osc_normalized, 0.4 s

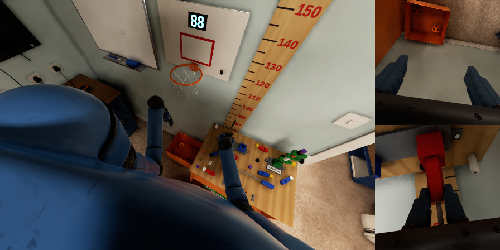R 596 -22 840, 73 0 -69, -1 100 -1, 25. L 429 384 960, 17 6 -98, -1 100 6, 94. Base. Camera 91 32 1654, 47 25 -85, 47 -88 0

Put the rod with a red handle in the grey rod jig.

[0.001, 0.000, -0.040, 0.005, -0.010, 0.000, 0.99, 0.000, 0.000, 0.000, 0.000, 0.000, 0.000, -1.00, 0.000, 0.000, 0.000]
